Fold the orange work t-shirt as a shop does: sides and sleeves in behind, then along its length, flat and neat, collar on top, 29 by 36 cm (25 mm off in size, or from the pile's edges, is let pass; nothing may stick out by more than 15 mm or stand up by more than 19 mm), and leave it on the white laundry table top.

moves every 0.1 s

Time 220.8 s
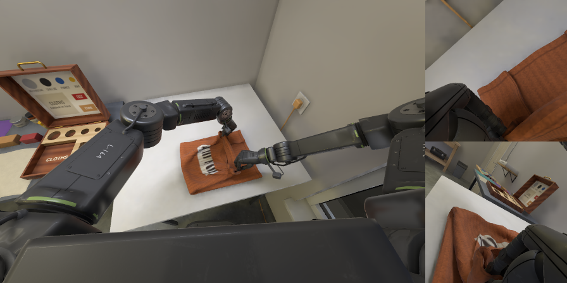C557 R528647313469595492407472522000t511530604i519538604m502540606r489538602l477540592e605554296 L515648359469595492417469453001t511471605i517458605m504458605r489462602l477460592e455570308 E497556

R502504500500500500500
R499500499
Ri497493497
hold
hold
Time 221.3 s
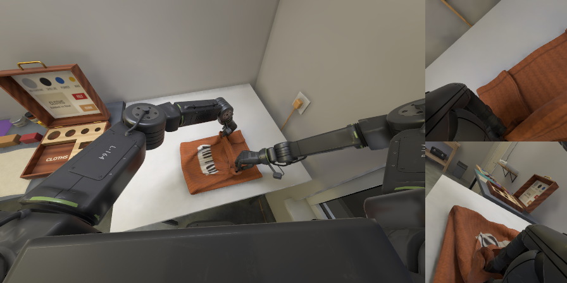C557 R528648313469595492407472522000t511530604i519539604m502540607r489538602l477540592e606555296 L516648359469595492418469452001t511471605i517458605m504458605r489462602l477460592e457572308 E497556

hold
R498499499 L497499498
R497499499
L497499498
hold
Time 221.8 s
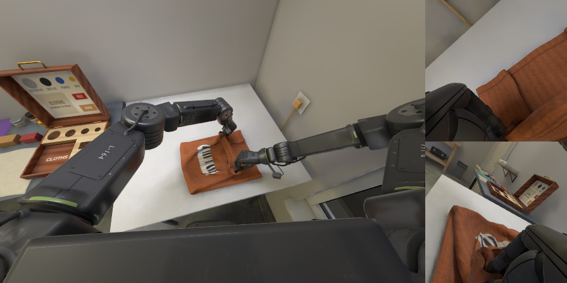C557 R528648313469595492407472522000t511530604i519539604m502540607r489538602l477540592e606555296 L515648359469595492417469453001t511471605i517458605m504458605r489462602l477460592e456571308 E497556

R499499498
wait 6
R498499499 L496499499500499500500 B500500498
R494499499500499500500 L492499499 B501499494
R490499499500498500500 L486499498500497500500 B502498490
R486500499500497500500 L480499498500497500500 B503498485
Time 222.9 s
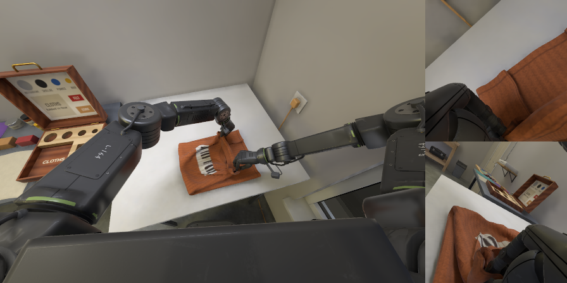C557 R526648313469595492406472520000t511530604i519539604m502540607r489538602l477540592e604555298 L513648359469595491419469451001t511471605i517458605m504458605r489462602l477460592e453571308 E497556

R484500499500496500500 L476499497500496500500 B503498482
R481499499500495500500 L473499497500496500500 B503497480
R481499498500495500500 L473499496500495500500 B503497481
R482499498500496500500 L475499496500495500500 B503497483
R485500498500497500500 L479499496500496500500 B502498486
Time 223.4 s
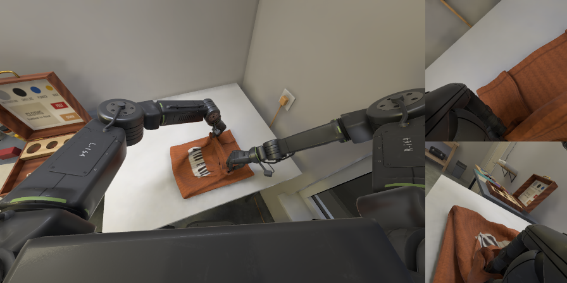C557 R518648313470595489405471514000t511530604i519539604m502540607r489538602l477540592e598556302 L502648357470595490422469445001t511471605i517458605m504458605r489462602l477460592e442569308 E497556

R489499498 L484499496500497500500 B502498490
R493499498500498500500 L490499497 B501499494
hold
hold
hold
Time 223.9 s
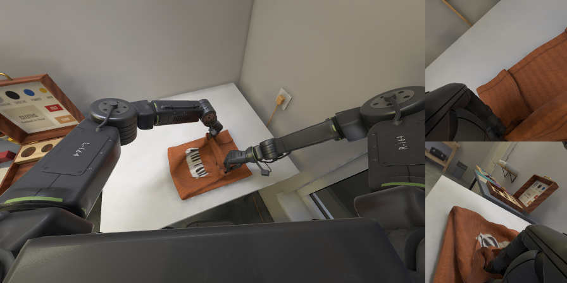C557 R516648312470595489405471512000t511530604i519539604m502540607r489538602l477540592e597556304 L499648357470595489423469444001t511471605i517458605m504458605r489462602l477460592e439569308 E497556

hold
hold
R503502500500500501500 L502501500
R506504501499499502500 L505503502500501501500
R510507502499499503500 L509506504499501501500
R512509503499499504500 L511507506499501502500
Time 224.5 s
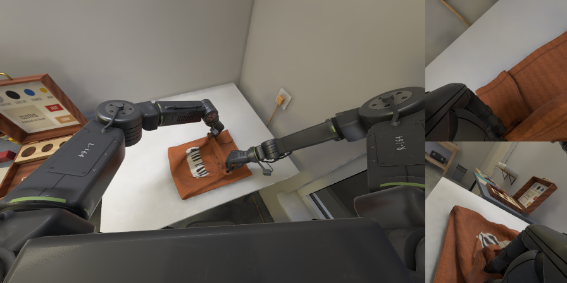C557 R519649313468594488406469511000t511530604i519539604m502540607r489538602l477540592e597557304 L501650358469594488423468445001t511471605i517458605m504458605r489462602l477460592e442570308 E497556

R513511503499499505500 L512509506498501502500
R514511503498498506500 L513510506498502503500
R514512503498498507500 L513511506498502503500
R513512502498498507500 L511511505498502504500
R511511502499498507500 L509510505499502504500
